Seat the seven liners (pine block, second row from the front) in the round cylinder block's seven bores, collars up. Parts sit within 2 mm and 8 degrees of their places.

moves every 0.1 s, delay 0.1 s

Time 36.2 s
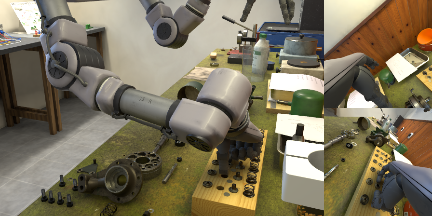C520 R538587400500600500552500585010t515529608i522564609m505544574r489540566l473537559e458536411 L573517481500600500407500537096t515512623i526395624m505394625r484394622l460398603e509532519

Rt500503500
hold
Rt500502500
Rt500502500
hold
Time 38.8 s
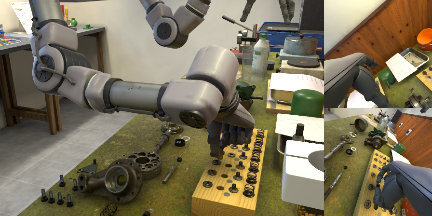C520 R531579402495600496560506580002t516536608i522562609m505544568r489541561l473538555e451538410 L573517481500600500407500537096t515512623i526395624m505394625r484394622l460398603e510532519

R457497510495512507500t501508496m500500498r500501498l500501499
R456500511496512506500t501509496i499492496l500500499
R456504511496512506500i499491496r500501499l500500498
R459508510496512506500t501510495m500501499r500500499
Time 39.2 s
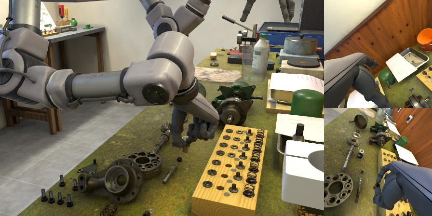C520 R510578407483598490574519565002t515536608i522562609m505544566r488542559l473539554e426540408 L573517481500600500407500537096t515512623i526395624m505394625r484394622l460398603e510532519

R470513507496511506500t502511495i499490495m500501498
R482517504497509506500
R494515501498506504500t502512494i499488494r500501498l500501499
R501509500499504502500
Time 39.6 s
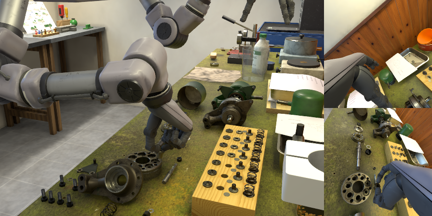C520 R500584409475596488580528554002t515536608i522563610m505545564r488542558l473539552e418540408 L573517481500600500407500537096t515512623i526395624m505394625r484394622l460398603e510532519

R503505499499502501500
Rt503513494i499487493m500500499
hold
hold
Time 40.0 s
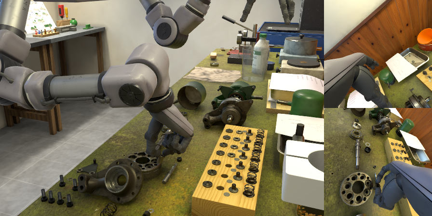C520 R501586408473596488581529552002t515536608i522563610m505545564r488543556l472540552e418541410 L573517481500600500407500537096t515512623i526395624m505394625r484394622l460398603e509532519

hold
hold
hold
R496500509502500500500
R492501518503501501500
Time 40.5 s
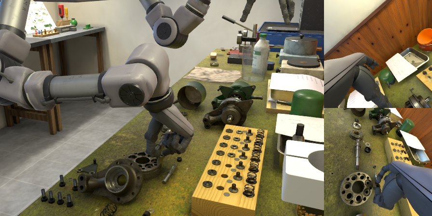C520 R501586409473596488581529552002t515536609i522562610m505545563r488543556l472540552e418541410 L573517481500600500407500537096t515512623i526395624m505394625r484394622l460398603e509532519

R489503523504501501500
R490503522504501501500
R493503516503501500500
R496504509
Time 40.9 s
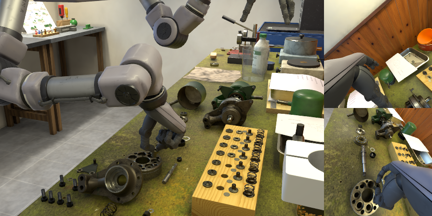C520 R497587417472596493581527552002t515536609i522562610m505545563r488543556l472540552e414542413 L573517481500600500407500537096t515512623i526395624m505394625r484394622l460398603e509532519

R498506504501500500500
R500508501
R501507500
R501504501
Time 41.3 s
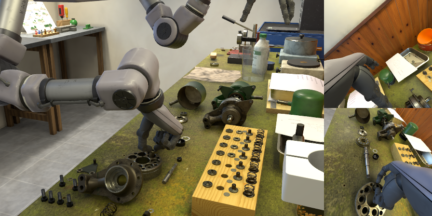C520 R496589420472596494581527552002t515536609i522562610m505545563r488543556l472540552e413543415 L573517481500600500407500537096t515512623i526395624m505394625r484394622l460398603e509532519

R501502501
R501502500501500498500
R500501500504500495500
R498501499506500492500
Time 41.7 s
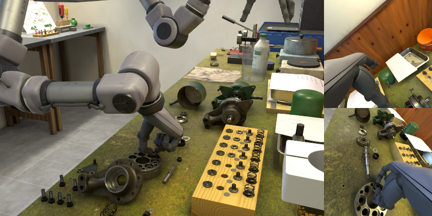C520 R496590420474597496582524553002t515536609i522562610m505545563r488543556l472540552e412543415 L573517481500600500407500537096t515512623i526395624m505394625r484394622l460398603e509532519

R497501499506500490500
R497502499506500489500
R497502498506500491500
R498502498505501493500
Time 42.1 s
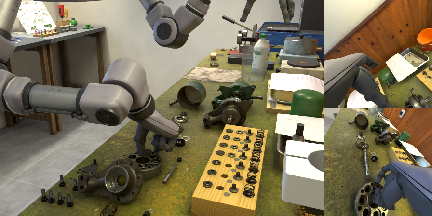C520 R496591420487599504584509554002t515536609i522562610m505545563r488543556l472540552e406540413 L573517481500600500407500537096t515512623i526395624m505394625r484394622l460398603e509532519

hold
R500502500500500500500
hold
hold
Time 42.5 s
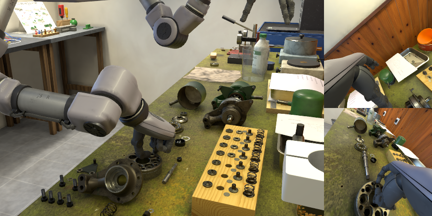C520 R496591420493599508584502554002t515536609i522562610m505545563r488543556l472540552e403539412 L573517481500600500407500537096t515512623i526395624m505394625r484394622l460398603e509532519

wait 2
Rt501507497i499494497
R500501500t499500500i500499500
Rt500499500i500501500
hold
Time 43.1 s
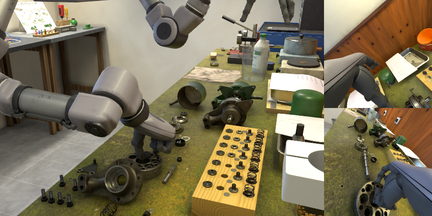C520 R496592420492599508584502554002t515536609i522562610m505545563r488543556l472540552e403539413 L573517481500600500407500537096t515512623i526395624m505394625r484394622l460398603e509532519

Rt500498500i500502500
Ri500502500
hold
R501496500t500495500i500505500
R502491499t501488501i501509500m500499504r500498504l500499503
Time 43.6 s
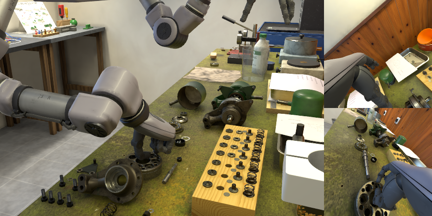C520 R496592420492599508584502554005t515534609i522564610m505545563r488543556l472540552e403539413 L573517481500600500407500537096t515512623i526395624m505394625r484394622l460398603e509532519

R507483497499496499500t501487500i501510500m500499507r500499505l501498505
R513476496499491499500i500505500m500498507r500499505l501498506
R527475492499489498500t500496499i500501500m500500506r500499505
R540478487499488497500i500498500m500500504r500499505l500500503
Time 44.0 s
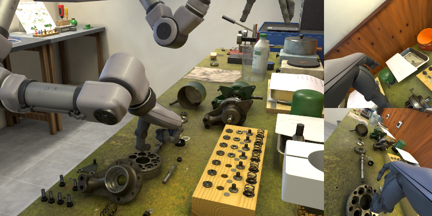C520 R500584418493600506579502561022t516521609i523574610m505543570r488541561l473538557e407538410 L573517481500600500407500537096t515512623i526395624m505394625r484394622l460398603e509532519

R548486485498488498500m500501503
R552493485498488498500
R553500487498488498500
R551507489498488497500
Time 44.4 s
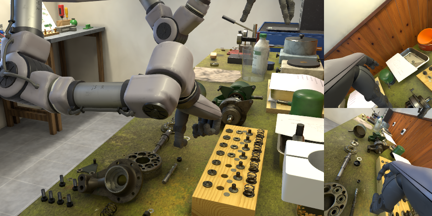C520 R521579412496600503567500574022t516521608i523572610m505544574r489540566l473538559e432542411 L573517481500600500407500537096t515512623i526395624m505394625r484394622l460398603e509532518

R542511493498489497500
R529512497498490498500
R517510500499493498500
R508507501499496499500
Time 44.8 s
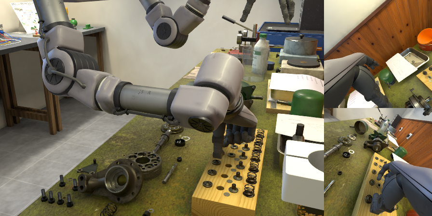C520 R538583409499600501554500584022t516521608i523572610m505544574r489540566l473538559e455540415 L573517481500600500407500537096t515512623i526395624m505394625r484394622l460398603e509532518

R503505501
R502502500
hold
R500500500
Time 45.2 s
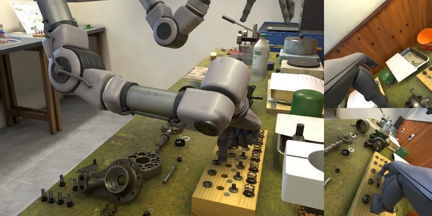C520 R539585409499600500552500585022t516521608i523572610m505544574r489540566l473538559e458539416 L573517481500600500407500537096t515512623i526395624m505394625r484394622l460398603e509532519

hold
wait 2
R503504502
R506508504
R505507504
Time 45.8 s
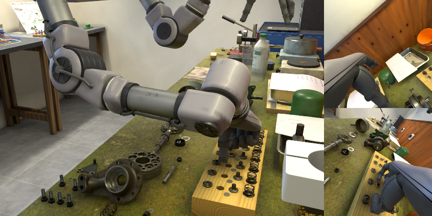C520 R540586410499600500552500585022t516521608i523572610m505544574r489540566l473538559e458539416 L573517481500600500407500537096t515512623i526395624m505394625r484394622l460398603e509532519

R502504501
R501502500
hold
hold
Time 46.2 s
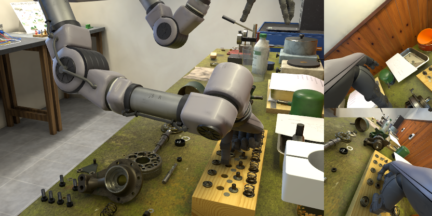C520 R541587411500600500552500585022t516521608i523571609m505544574r489540566l473538559e459539417 L573517481500600500407500537096t515512623i526395624m505394625r484394622l460398603e509532519

Rt500502501i500499501
Rt500505500i500496500
hold
Ri500495500
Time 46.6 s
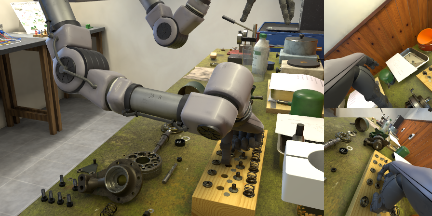C520 R541587411500600500552500585018t516523608i523569609m505544574r489540566l473538559e459539417 L573517481500600500407500537096t515512623i526395624m505394625r484394622l460398603e509532519

Rt500502500i500496500
Ri500496500
Rt500502500i500496500
Rt500503500i500496500
